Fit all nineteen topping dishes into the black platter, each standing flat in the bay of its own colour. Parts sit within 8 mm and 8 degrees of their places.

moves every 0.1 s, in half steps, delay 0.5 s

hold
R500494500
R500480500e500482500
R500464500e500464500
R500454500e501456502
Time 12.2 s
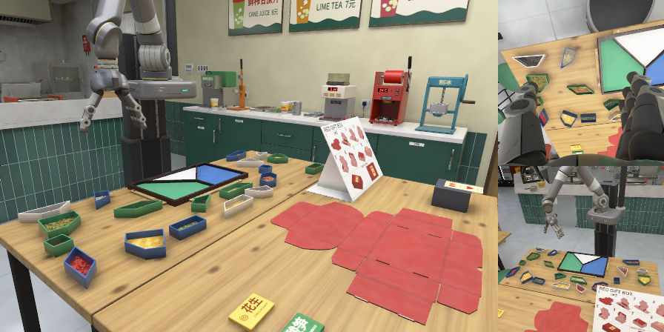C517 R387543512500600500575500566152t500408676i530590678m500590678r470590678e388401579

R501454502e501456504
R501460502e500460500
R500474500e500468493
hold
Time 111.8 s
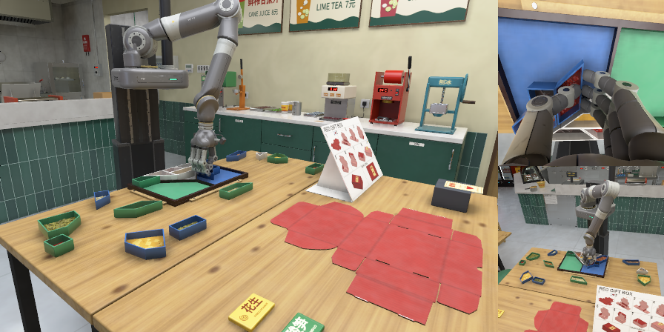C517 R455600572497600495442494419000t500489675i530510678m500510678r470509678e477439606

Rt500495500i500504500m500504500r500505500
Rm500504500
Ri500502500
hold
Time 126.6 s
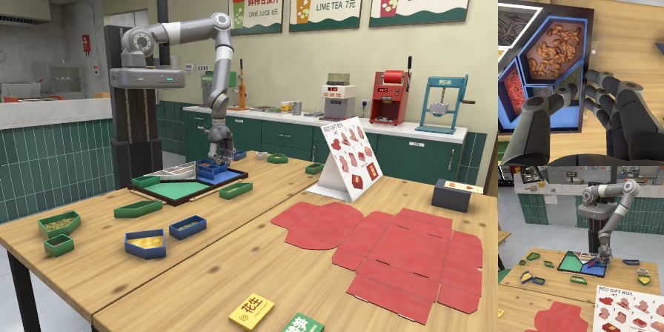C517 R469600607504600507558492581012t500481676i530517678m500517678r470517678e464448656

R500468500t500498500i500502500m500502500r500501500
R506470508500496500500
R516476521500492500500
R529478538500486500500r500501500
R543478558500478500500
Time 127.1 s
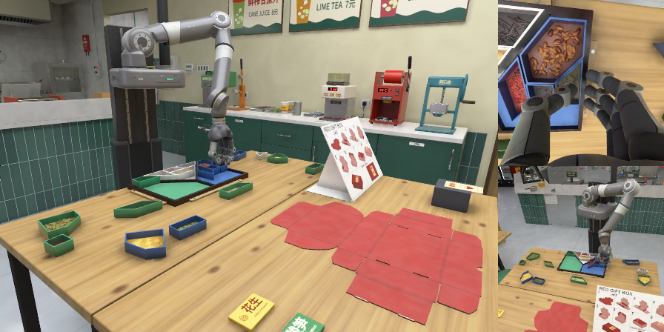C517 R469597607504600507558492581012t500481676i530517678m500517678r470517678e463445656

R557486579500470500500e470480533
R569496595500462500500e471498542
R575500603500460500500e483494520
R575500603500460500500e492492506
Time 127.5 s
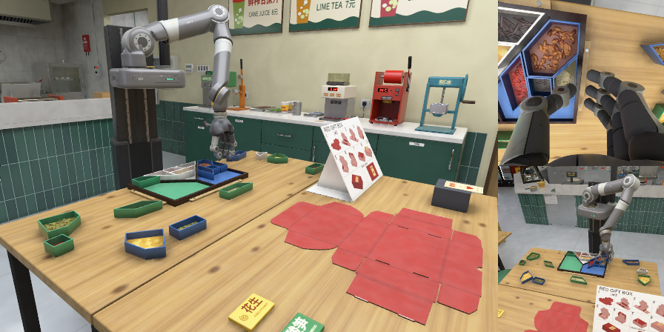C517 R472591611504600507553492585016t500479676i530518678m500518678r470518678e459438657

R577500602502460499500e496502505
R575500603502460499500
R575502606502462499500
R573506603502462499500e492544536
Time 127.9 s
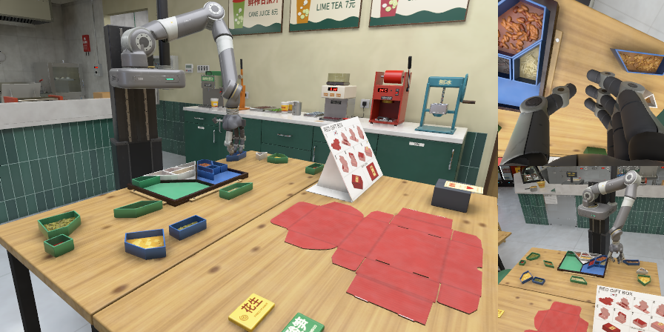C517 R487589631502600508529492596016t500479676i530519678m500519678r470518678e454435664

R565512589502464499500e497550530
R557516575502470499500e504552519
R542520556502480499500
R528522537502486499500
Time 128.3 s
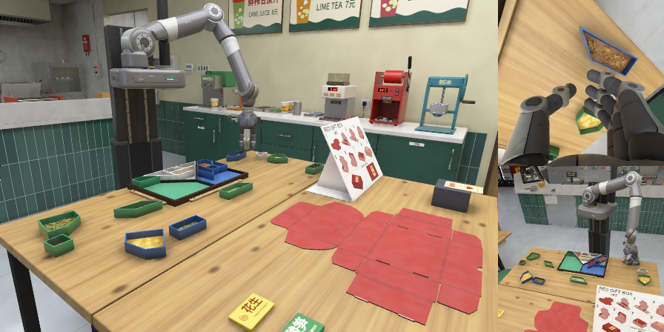C517 R504589654499600508499492600016t500479676i530519678m500519678r470518678e452438668

R513514518
R504504505502498499500
hold
hold
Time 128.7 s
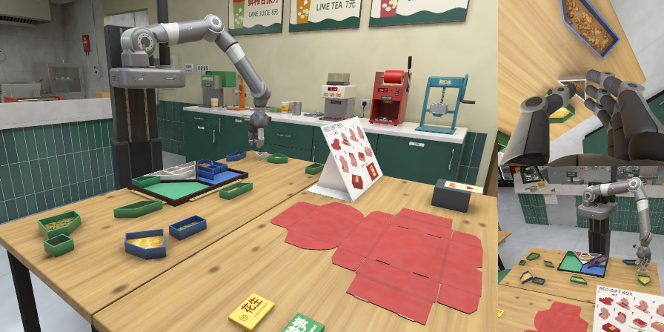C517 R516593671497600508476492597016t500479676i530519678m500519678r470519678e452450673

hold
R500508500
R500518500499500498500
R499528498
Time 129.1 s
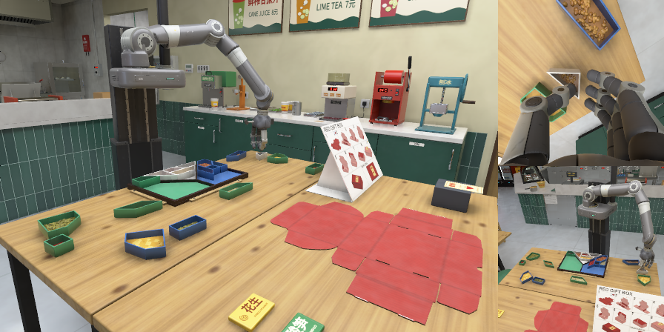C517 R517595673497600508473491596016t500479676i530519678m500519678r470519678e453453673

R498530501
R500524500
R500514500
R499508498
